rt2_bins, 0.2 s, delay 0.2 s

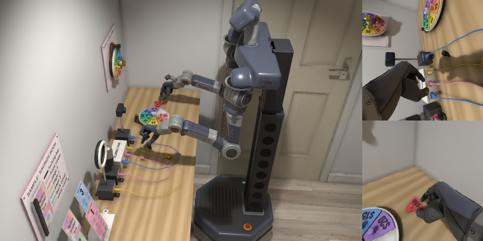R 483 -290 860, 41 21 -88, 46 -89 0, 12, tips 15 28 124, 16 66 125, 7 44 74, -10 40 66, -21 39 59. L 518 209 917, 56 32 -77, -50 87 0, 8, tips 15 -30 124, 15 -63 126, 7 -44 74, -10 -40 66, -22 -40 59. Base. Camera 242 1578 2148, 5 -79 -62, -100 -7 1

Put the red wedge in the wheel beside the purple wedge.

0 134 131 123 128 128 128 224 128 128 128 128 128 128 128 128 128 128 128 128 128 128 128 128 128 128 128 128 128 234 128 128 128 128 128 128 128 128 128 128 128 128 128 128 128 128 128 128
